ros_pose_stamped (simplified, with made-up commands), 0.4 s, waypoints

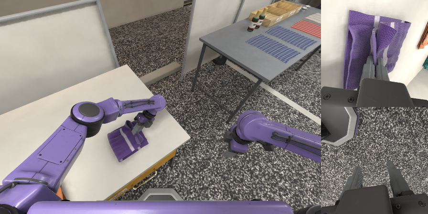R 329 -290 930, 0 0 -100, 96 -29 0, 51. L 456 138 824, -41 58 -71, -41 58 70, 7. Base. Head 0 54. Camera 123 0 1524, 58 0 -81, 0 -100 0
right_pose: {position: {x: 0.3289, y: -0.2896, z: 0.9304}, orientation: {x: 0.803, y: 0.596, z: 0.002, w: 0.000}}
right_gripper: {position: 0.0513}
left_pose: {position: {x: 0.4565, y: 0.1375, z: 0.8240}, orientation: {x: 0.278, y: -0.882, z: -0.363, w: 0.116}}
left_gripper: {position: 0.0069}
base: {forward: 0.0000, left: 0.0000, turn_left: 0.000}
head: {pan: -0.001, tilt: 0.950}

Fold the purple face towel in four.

right_pose: {position: {x: 0.3291, y: -0.2896, z: 0.9303}, orientation: {x: 0.803, y: 0.596, z: 0.002, w: 0.000}}
left_pose: {position: {x: 0.4597, y: 0.1323, z: 0.8117}, orientation: {x: 0.276, y: -0.875, z: -0.379, w: 0.119}}
left_gripper: {position: 0.0052}
head: {pan: -0.003, tilt: 0.950}
